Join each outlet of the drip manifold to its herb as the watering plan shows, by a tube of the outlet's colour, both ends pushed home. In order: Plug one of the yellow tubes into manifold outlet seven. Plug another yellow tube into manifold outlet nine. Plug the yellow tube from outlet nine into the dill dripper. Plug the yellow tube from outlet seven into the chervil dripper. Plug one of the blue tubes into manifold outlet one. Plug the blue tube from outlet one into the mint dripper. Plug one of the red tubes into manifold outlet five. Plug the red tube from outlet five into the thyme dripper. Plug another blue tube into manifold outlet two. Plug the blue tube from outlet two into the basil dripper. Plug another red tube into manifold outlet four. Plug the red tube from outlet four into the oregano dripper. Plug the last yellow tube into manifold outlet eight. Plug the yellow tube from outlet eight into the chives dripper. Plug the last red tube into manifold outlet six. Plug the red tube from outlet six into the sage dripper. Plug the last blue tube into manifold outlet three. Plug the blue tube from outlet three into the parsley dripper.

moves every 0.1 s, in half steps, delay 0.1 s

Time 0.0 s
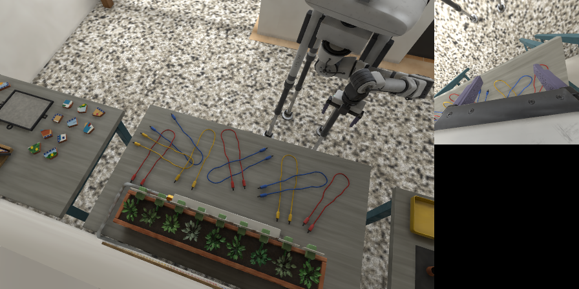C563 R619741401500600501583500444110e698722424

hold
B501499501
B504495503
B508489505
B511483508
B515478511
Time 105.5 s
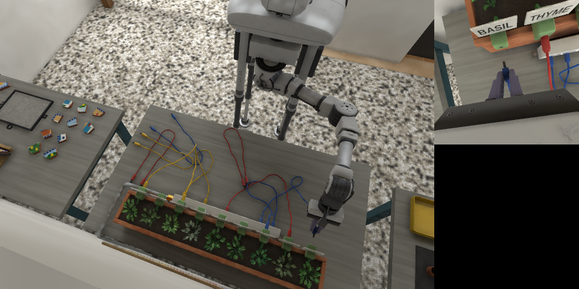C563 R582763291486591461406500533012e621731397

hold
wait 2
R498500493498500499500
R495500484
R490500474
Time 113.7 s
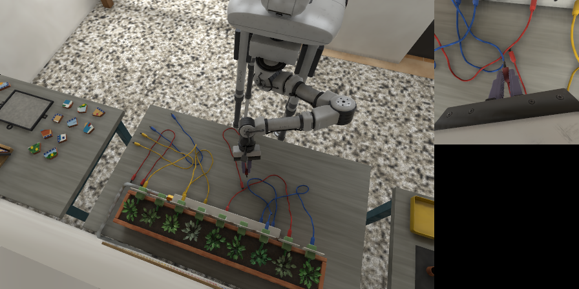C563 R524774357501591458400500499012e614715394

R485498405500540500500
R484532406499534502500
R483550418497526500500
R483558431497518500500
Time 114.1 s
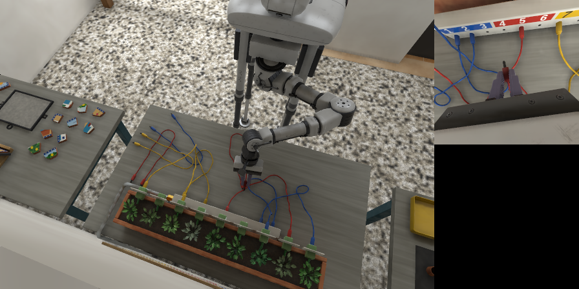C563 R521777335489591460404500527012e612722391

R483558444497510500500
R486556453498506499500
R487544467
R492530481500502500500
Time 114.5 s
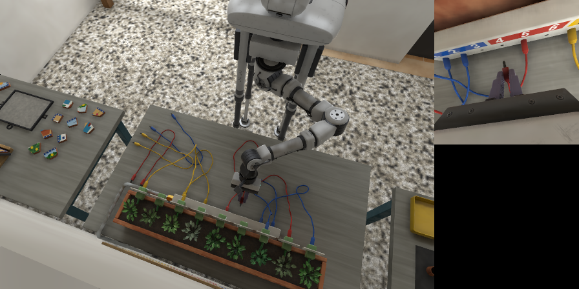C563 R518787326487591460405500532012e607728385

R497514490
hold
hold
hold
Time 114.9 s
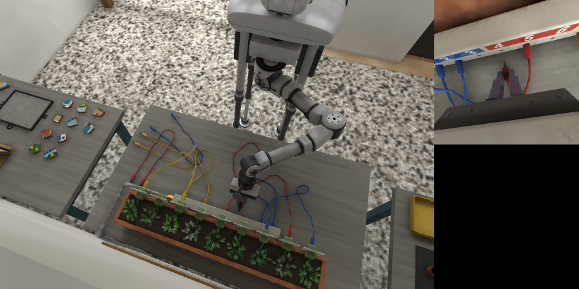C563 R517789324486591460406500533012e607729385

R498502493
R494502485499502502500
R492502478
R490502474
R491502475
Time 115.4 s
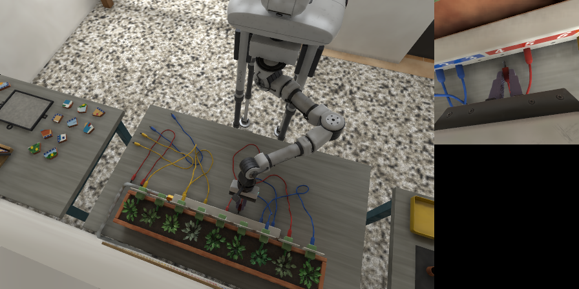C563 R515790320485591460406500534012e605730383

R493500477
R493500479
R493500477
R493500479
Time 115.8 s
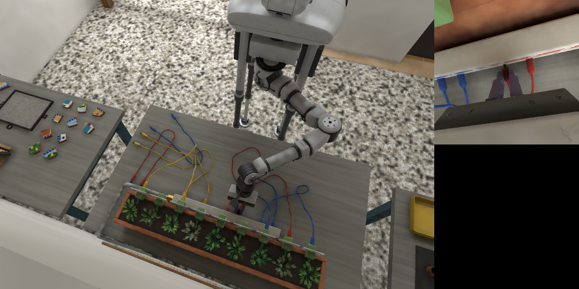C563 R514790316486591461406500534012e602731381

R493500479497500500500
hold
hold
hold
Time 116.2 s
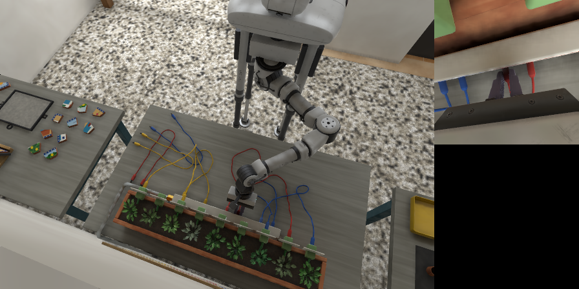C563 R514790315487592462406500534012e601731381

R498502493
R500502500
R502502501
hold
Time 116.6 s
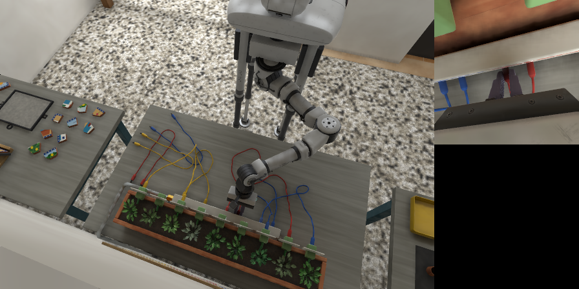C563 R514790315486591460406500534012e602731381

hold
R500500500500500500514
hold
hold
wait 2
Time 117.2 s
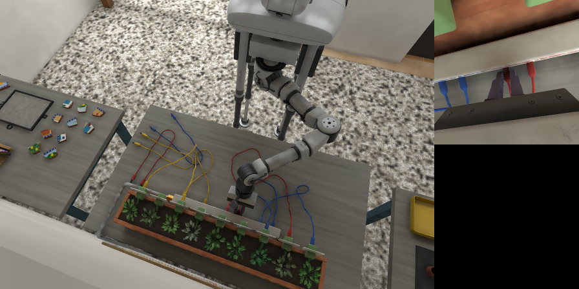C563 R514790315486591460406500534026e602731381

hold
R502492507
R507478521500498500500
R511462541503490500503
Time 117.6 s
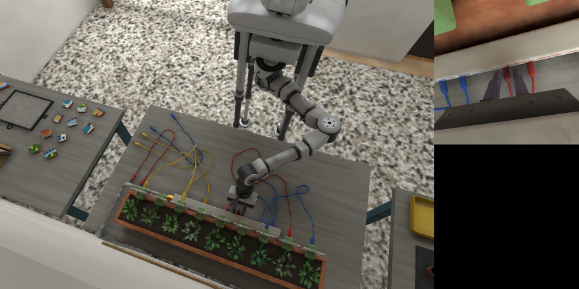C563 R514789316486590460406500533026e603729382

R513450568504476501500
R507460589504458501500
R498486597506438499500
R488506597504426498500
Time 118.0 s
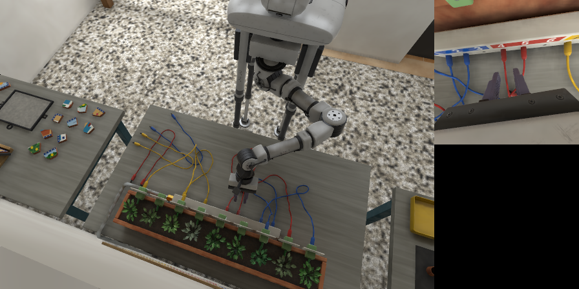C563 R516780332495592460401499511029e604722384

R486514596498422499500
R489514583496432499500
R492510559496450499500
R494506533497470498500
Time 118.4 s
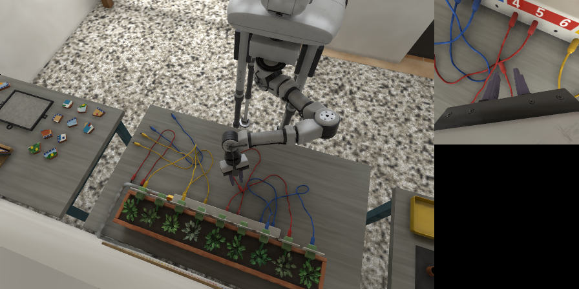C563 R514783350516591462408499460029e593718379

R497502513
hold
hold
hold
R503506492502500501497
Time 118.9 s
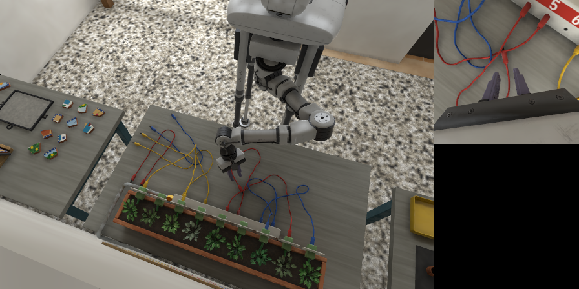C563 R513783353521590462412500452029e591718378

R509512485503500502492
R515520474508500503500
R520528468508500503491
R514534475505500504500
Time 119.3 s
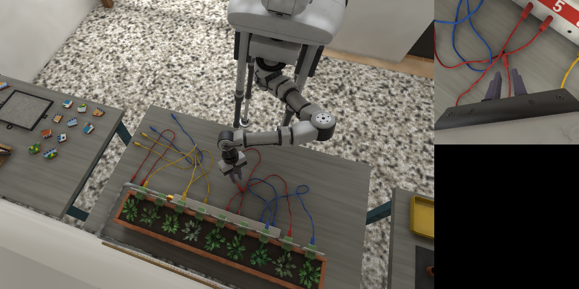C563 R516786349519592466412500452020e595721379

R507532488
R505524491
R506518489500500500504
R506510489
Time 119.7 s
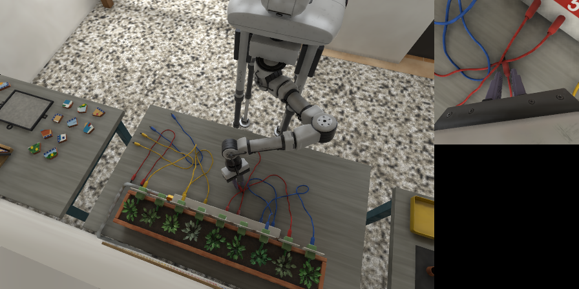C563 R518792346518593467412500452020e596724379

R506504492
hold
hold
hold
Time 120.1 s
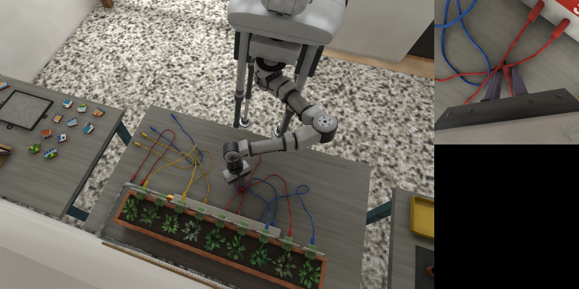C563 R518793345518593467412500452024e596725379

hold
hold
R500500500500500500476
hold
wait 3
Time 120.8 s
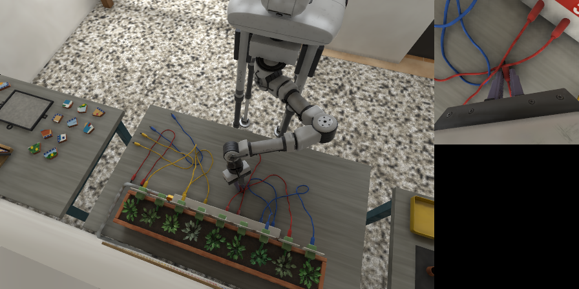C563 R518793345518593467412500452012e596725379

hold
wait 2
R495498506
R488492516
R479472524
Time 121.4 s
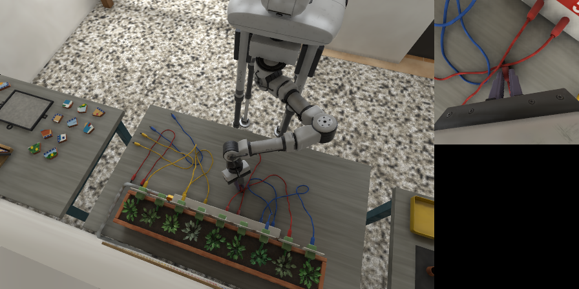C563 R517792347518593467412500452012e596724378

R472448526
R470418519502504501500
R470398509502506501500
R468390505503508500500e476456502
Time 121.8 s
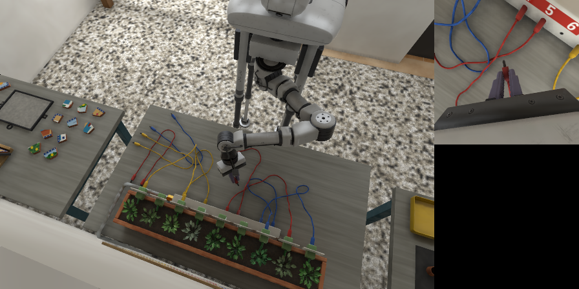C563 R511776350516593467411499454012e592716378

R459396504501512498500
R434418504500520500500
R408442504502528501500
R391468506502536501500
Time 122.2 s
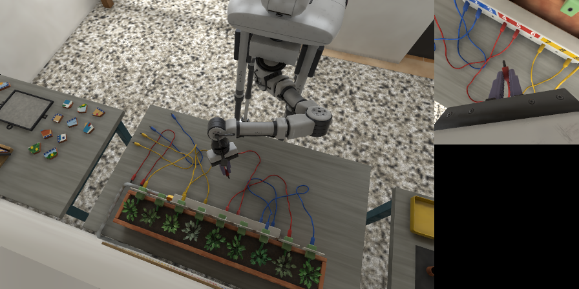C563 R497758351512593466405500468012e581709376

R384488506499538502500
R381498503496538502500
R379500505496538502500
R381498506496540502500
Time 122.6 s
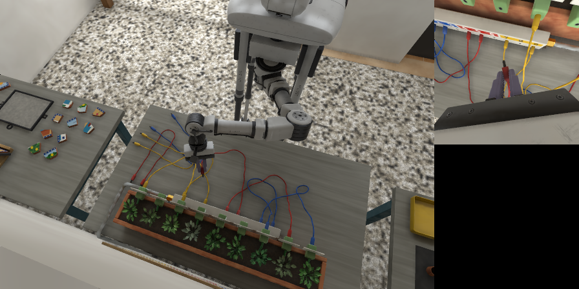C563 R472756352501593464400499496012e562709372

R382500502494540501500
R390508488494536501500
R405518472494532501500
R430528456493526502500
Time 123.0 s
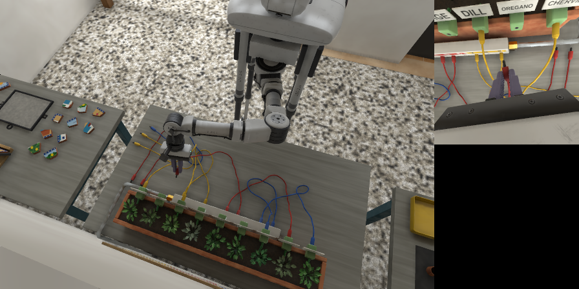C563 R448758350491592462403500523012e544711371

R453532446493520502500
R474526455496512502500
R489518469497506500500
R498508483
